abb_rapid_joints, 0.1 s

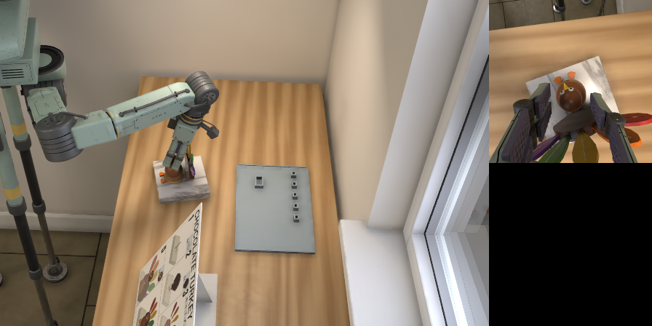R joints 85 108 -81 103 120 -109 -140, 566 -223 108, -29 8 -95, 30 95 -1, 50. Torso joints 609. Base. Camera 467 -1567 1377, 16 70 -69, 98 -17 5
MoveAbsJ [85.0,107.8,-80.7,103.5,120.0,-108.5,-139.8], vmax, fine, tool0;
g_MoveTo 50.2;
Set_torso [608.7];
Set_base [0.0,0.0,0.0];

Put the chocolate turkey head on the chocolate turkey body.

MoveAbsJ [86.7,110.0,-77.0,103.2,121.8,-108.5,-140.4], vmax, fine, tool0;
